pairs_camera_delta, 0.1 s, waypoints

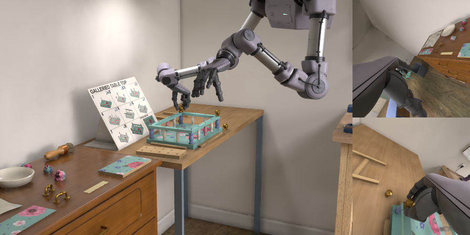R 22 -53 2379, 1 97 23, 83 -14 54, 22, tips 15 28 124, 22 65 125, 5 65 125, -12 43 56, -28 40 51. L 110 -73 1565, -3 99 -13, 77 11 63, 96, tips 15 12 123, 26 -105 124, 5 -106 125, -16 -106 122, -40 -102 103. Base. Camera 604, -1 -97 -23

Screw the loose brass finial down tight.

R: position x=+0 y=+0 z=+0 rotation rx=-0.3 ry=-23.8 rz=-5.5 grip=+6 thumb thumb_x=+0 thumb_y=-3 thumb_z=+0 index index_x=+0 index_y=+3 index_z=+0 middle middle_x=+0 middle_y=+3 middle_z=+0 ring ring_x=+0 ring_y=+0 ring_z=+0 little little_x=+0 little_y=-1 little_z=+1 | L: position x=+0 y=+0 z=+0 | base forward=+0 left=+1 turn_left=+0.0
